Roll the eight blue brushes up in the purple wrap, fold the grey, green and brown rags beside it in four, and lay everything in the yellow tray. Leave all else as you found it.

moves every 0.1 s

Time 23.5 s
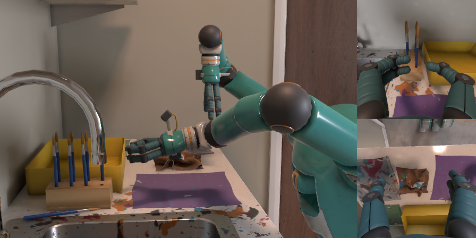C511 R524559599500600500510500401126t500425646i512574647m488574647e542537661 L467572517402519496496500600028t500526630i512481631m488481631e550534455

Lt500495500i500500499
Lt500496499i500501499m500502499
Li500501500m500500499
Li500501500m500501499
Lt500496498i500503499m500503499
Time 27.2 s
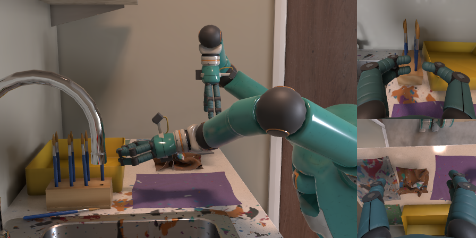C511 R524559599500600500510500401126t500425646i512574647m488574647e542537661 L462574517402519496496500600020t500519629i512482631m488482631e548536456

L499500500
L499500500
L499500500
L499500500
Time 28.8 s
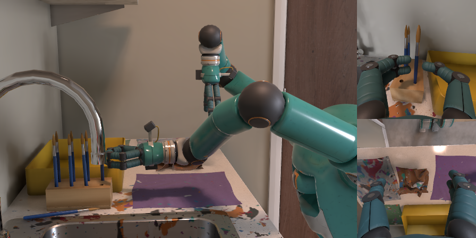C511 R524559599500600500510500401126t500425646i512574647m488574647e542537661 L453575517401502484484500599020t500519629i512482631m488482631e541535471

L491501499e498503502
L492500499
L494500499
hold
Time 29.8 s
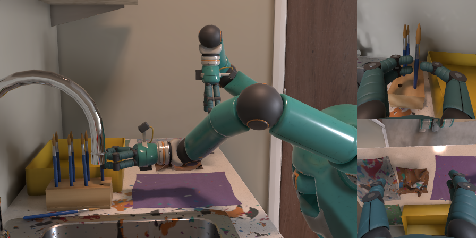C511 R524559599500600500510500401126t500425646i512574647m488574647e542537661 L449575517401502484484500599011t500514629i512487631m488487631e541536471

Lt500497500i500505500m500505500
Lt500497500i500505500m500505500
Lt500501500i500505500m500501500
Lt500499499i500501499m500501499
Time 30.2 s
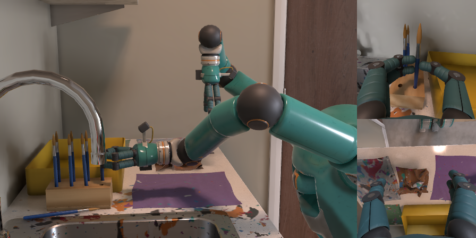C511 R524559599500600500510500401126t500425646i512574647m488574647e542537661 L449575517401502484484500599006t500513630i512491632m488490632e541536471

Lt500498498i500501498m500502498
hold
Lt500496498i500502499m500503499
hold
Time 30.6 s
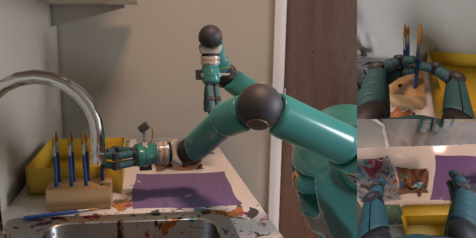C511 R524559599500600500510500401126t500425646i512574647m488574647e542537661 L449575517401502484484500599005t500513629i512491631m488490631e541536471

hold
L500497500
L500494500
L500491500
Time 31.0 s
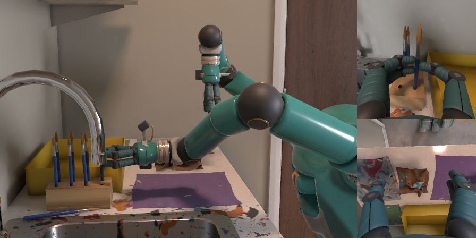C511 R524559599500600500510500401126t500425646i512574647m488574647e542537661 L449574517401502484484500599005t500512629i512491631m488490631e541535471

L500490500
L500490500
L500490500
L500491500
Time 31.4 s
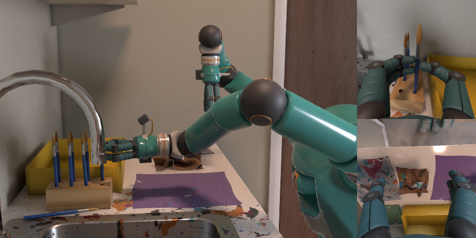C511 R524559599500600500510500401126t500425646i512574647m488574647e542537661 L449570517401502484484500599005t500512629i512491631m488490631e542533470

L500493500
L500496500
hold
hold
hold
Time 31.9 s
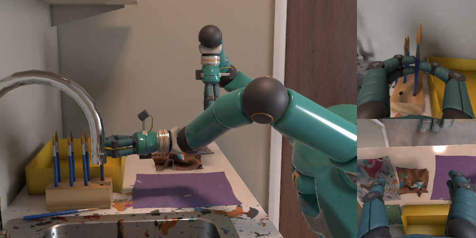C511 R524559599500600500510500401126t500425646i512574647m488574647e542537661 L449568517401502484484500599005t500512629i512491631m488490631e543533470

hold
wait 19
L500495500
L500490500
L500486500e505491501
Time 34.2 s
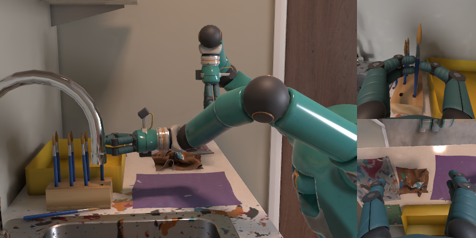C511 R524559599500600500510500401126t500425646i512574647m488574647e542537661 L449566517401502484484500599005t500512629i512491631m488490631e544532470

L500484500
L500484501
L500487500
L504492501500500498500
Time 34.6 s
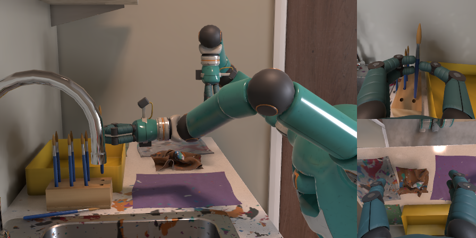C511 R524559599500600500510500401126t500425646i512574647m488574647e542537661 L449559517401502484484500599005t500512629i512491631m488491631e546528470

L508496503500500495500t500498500m500503498
L511497506501500492500
L514497507501500491500e506493496
L516498507501500490500e505497493
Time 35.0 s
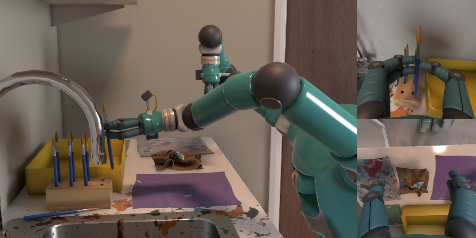C511 R524559599500600500510500401126t500425646i512574647m488574647e542537661 L454558519402512485484500599005t500513630i512491631m488491631e549525469

L516498507501500489500e504500492
L515498507502501489500e502502493
L514498507502501490500e501503494
L514502508501500489500e499503497
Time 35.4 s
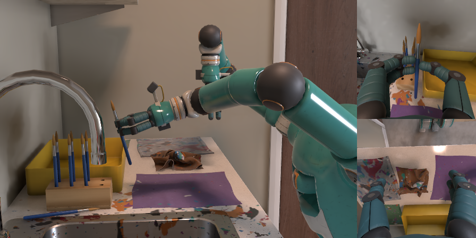C511 R524559599500600500510500401126t500425646i512574647m488574647e542537661 L461557522405528486486500599005t500513630i512491631m488491631e550526466

L513505509501500488500e498502501
L513506510501500488500e497502502
L513509509501501488500e495505503
L513510510502501487500t500497498e496503504
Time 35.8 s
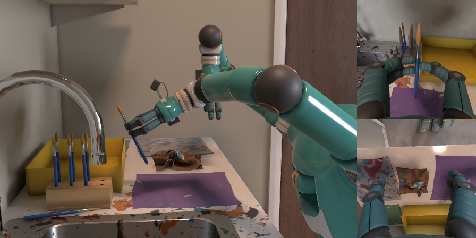C511 R524559599500600500510500401126t500425646i512574647m488574647e542537661 L467561526412545487486501599005t500513630i512491631m488491630e548527466

L513511510502500487500
L513512511501500486500
L514513512501501486500
L514513511502501486500
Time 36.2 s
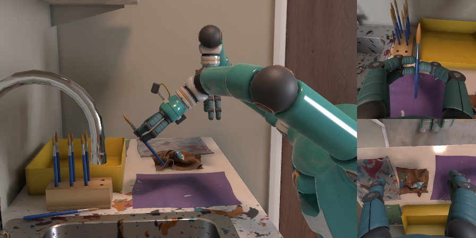C511 R524559599500600500510500401126t500425646i512574647m488574647e542537661 L473566531423563489487502599005t500513630i512491631m488491630e547527469

L513515511502501486500
L512515511502500485500
L513516512502500485500
L513516512501501486500
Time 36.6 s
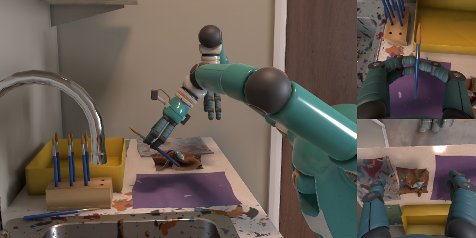C511 R524559599500600500510500401126t500425646i512574647m488574647e542537661 L480573537439578492488501599005t500513630i512491631m488491630e544528473

L513516511501501486500
L513517511502500486500
L512517511502500486500
L511516511502501487500
